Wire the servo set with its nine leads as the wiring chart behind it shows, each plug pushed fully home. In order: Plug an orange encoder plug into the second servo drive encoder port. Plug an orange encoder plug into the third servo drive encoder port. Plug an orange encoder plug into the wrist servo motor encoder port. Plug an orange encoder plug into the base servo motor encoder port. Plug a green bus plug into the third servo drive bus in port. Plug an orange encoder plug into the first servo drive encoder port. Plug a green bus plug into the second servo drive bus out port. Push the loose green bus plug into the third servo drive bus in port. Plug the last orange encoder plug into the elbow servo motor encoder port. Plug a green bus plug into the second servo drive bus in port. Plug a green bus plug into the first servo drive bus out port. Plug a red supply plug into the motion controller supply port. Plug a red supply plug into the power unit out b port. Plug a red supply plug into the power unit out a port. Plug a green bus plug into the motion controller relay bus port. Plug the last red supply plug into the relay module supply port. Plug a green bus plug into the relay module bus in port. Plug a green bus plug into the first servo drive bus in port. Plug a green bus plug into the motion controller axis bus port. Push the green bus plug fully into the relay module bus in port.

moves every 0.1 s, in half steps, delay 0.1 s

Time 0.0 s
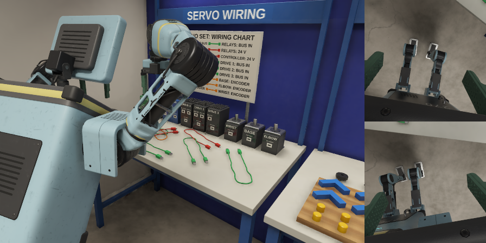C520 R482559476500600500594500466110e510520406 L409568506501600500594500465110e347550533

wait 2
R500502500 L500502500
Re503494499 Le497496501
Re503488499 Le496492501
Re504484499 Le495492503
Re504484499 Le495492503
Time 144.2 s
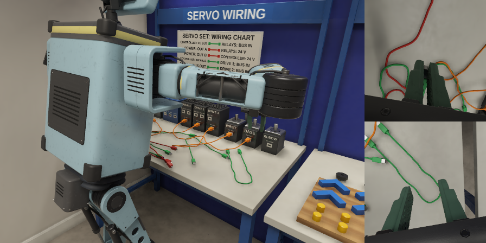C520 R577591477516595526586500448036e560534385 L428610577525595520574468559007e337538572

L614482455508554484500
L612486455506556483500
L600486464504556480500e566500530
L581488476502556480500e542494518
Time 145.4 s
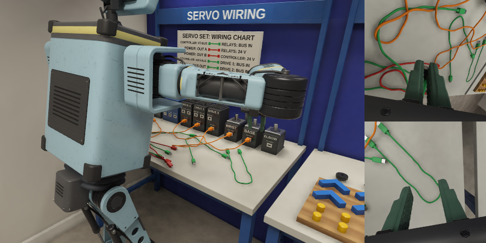C520 R577591477516595526586500448036e560534385 L457606576559578477572437471007e353535583

L467506550495534490500e492532493
L472510552495534490500e506530500
L489518559496530492500e532526513
L507524561496522494500e553522524
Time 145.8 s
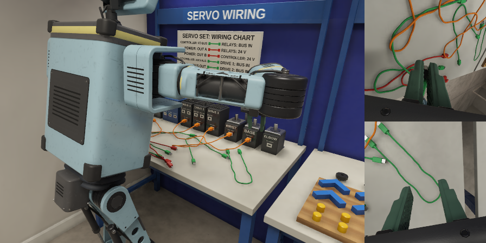C520 R577591477516595526586500448036e560534385 L451608588557572460559431458007e352541581

L521526551
L524520535
L514508515
hold
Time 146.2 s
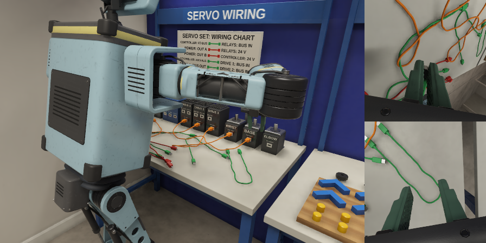C520 R577591477516595526586500448036e560534385 L455612598555570454554429455007e362545586

hold
hold
R477502520503500503496
R448502542508502507500
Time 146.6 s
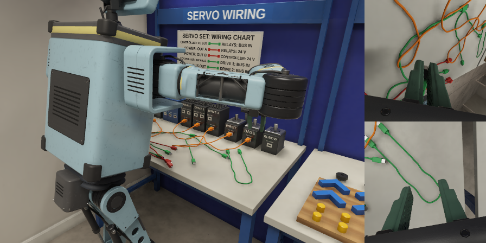C520 R577591477516595526585500448036e560534385 L455612598555570455554429455007e362545586

R428500558510504509500
R414500569511504512500
R408502575513504513500
R405502576515504513500e526504568
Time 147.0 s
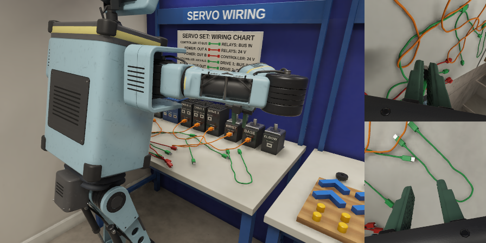C520 R560591490509594534584511446032e564535393 L455612598555570455554429455007e362545586

R404500576515504513500
R405500578515504513500
R403502578515504513500
R405500578515504513500
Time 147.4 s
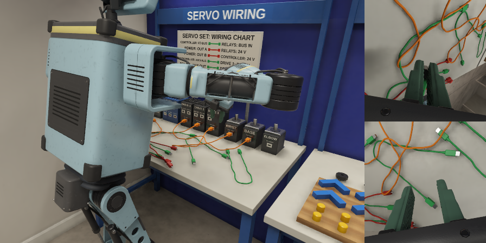C520 R539591507502590543580525446032e569537410 L455612598555570455554429455007e363545586

R405500576515504513500e505520601 L500500500
R405500576515504513500e497522604
R405500576515504511500e490528606
R405500576515506511500e480534607
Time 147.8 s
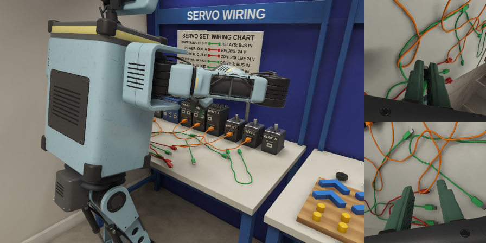C520 R517591524495585553575538446032e571542433 L455612598555570455554429455007e363545586

R405500578515506513500e471538606
R405500576515506513500e462538601
R405502576515506511500e453542598
R407498577515506511500e445540591
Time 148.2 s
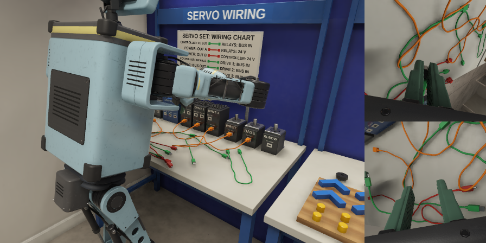C520 R496591541490578562569551448032e565550457 L455612598555570455554429455007e363545586

R405500576515506511500e438540587
R405500576515506511500e431538583
R407500577515506511500e427536575
R409502578515506511500e423536567
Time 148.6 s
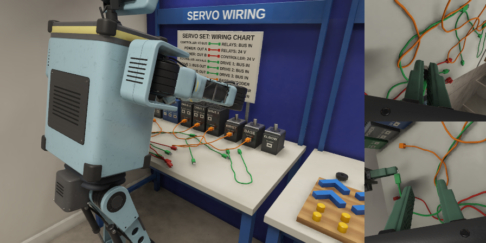C520 R475591558486569571561562451032e551559477 L455612598555570455554429455007e363545586

R418514576513506511500e422534557
R432524572510504508500e426530545
R447538567e434526535
R462550559504500501500e443524526
